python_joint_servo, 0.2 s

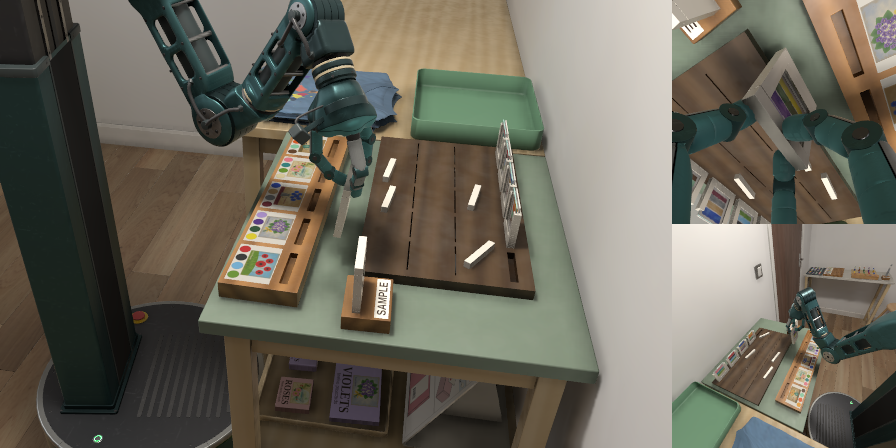R joints 32 24 121 -20 -107 -152, 428 -246 141, 13 3 -99, -34 94 -2, 28, tips 0 -29 153, 6 4 148, -26 15 154. Torso joints 634. Base. Camera 376 -1119 649, 4 83 -56, 100 -2 3
arm.servo_j([0.564, 0.425, 2.120, -0.345, -1.871, -2.654])
arm.gripper.move(0.028)
arm.move_thumb(0.000, -0.029, 0.153)
arm.move_index(0.006, 0.004, 0.148)
arm.move_middle(-0.026, 0.015, 0.154)
torso.move(0.634)
base.move(0.000, 0.000, 0.000)

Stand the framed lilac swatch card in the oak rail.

arm.servo_j([0.605, 0.351, 2.219, -0.320, -1.906, -2.689])
arm.gripper.move(0.013)
arm.move_thumb(0.000, -0.021, 0.150)
arm.move_index(-0.012, -0.007, 0.133)
arm.move_middle(-0.016, 0.009, 0.150)
